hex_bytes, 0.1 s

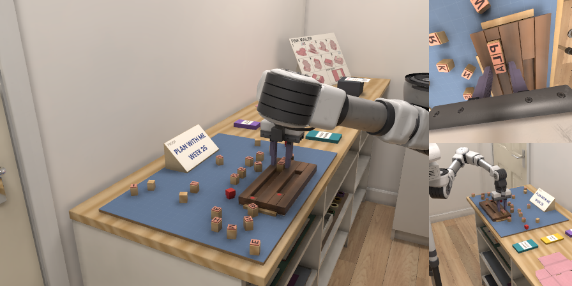R 177 447 999, 0 100 0, 87 0 -49, 31. Base. Camera 498, -1 36 93, 100 2 0

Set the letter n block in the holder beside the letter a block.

8057FC7B3800800800B88800800800
